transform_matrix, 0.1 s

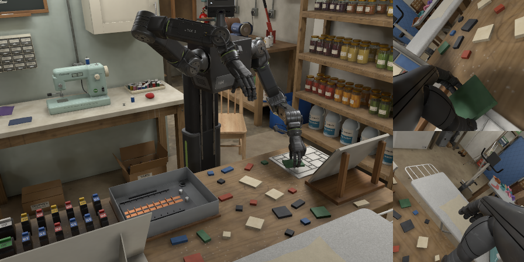R 490 -288 461, 0 0 -100, 100 0 0, 81, tips 13 -10 103, 18 89 104, 3 90 105, -11 90 102, -24 88 86. L 471 64 56, -1 1 -100, -84 55 1, 52, tips 13 -7 105, 20 -72 106, 5 -72 105, -8 -35 47, -18 -35 43. Base. Camera 1303 -1120 837, -73 56 -41, 62 78 -3
right matrix: 0.000 1.000 -0.002 0.490 1.000 0.000 0.002 -0.288 0.002 -0.002 -1.000 0.461; gripper: 0.081; thumb: 0.013 -0.010 0.103; index: 0.018 0.089 0.104; middle: 0.003 0.090 0.105; ring: -0.011 0.090 0.102; little: -0.024 0.088 0.086
left matrix: -0.547 -0.837 -0.007 0.471 -0.837 0.547 0.008 0.064 -0.003 0.010 -1.000 0.056; gripper: 0.052; thumb: 0.013 -0.007 0.105; index: 0.020 -0.072 0.106; middle: 0.005 -0.072 0.105; ring: -0.008 -0.035 0.047; little: -0.018 -0.035 0.043
base: 0.000 0.000 0.000

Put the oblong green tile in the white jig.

right matrix: -0.001 1.000 -0.001 0.490 1.000 0.001 0.001 -0.289 0.001 -0.001 -1.000 0.461
left matrix: -0.357 -0.934 -0.009 0.478 -0.934 0.357 0.007 0.089 -0.003 0.011 -1.000 0.054; gripper: 0.038; thumb: 0.014 -0.020 0.104; index: 0.020 -0.066 0.106; middle: 0.005 -0.064 0.104; little: -0.018 -0.034 0.044
